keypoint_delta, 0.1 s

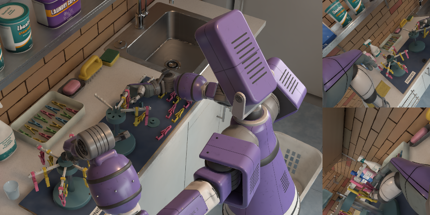R -124 1340 1477, -35 -6 -94, -94 4 35, 7, tips 15 34 124, 23 57 125, 6 56 125, -10 42 56. L -197 1029 874, 0 100 0, 62 0 -78, 90, tips 15 6 124, 23 -99 125, 6 -99 125, -10 -40 66. Base. Camera 1477, 1 68 73, 100 -1 0

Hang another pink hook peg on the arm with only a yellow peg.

R500503499493501503507500498t501513496i499492497m499494497r500500500 L501500500502500496496499503t500500500i500500500m500500501r500500500 B500500500
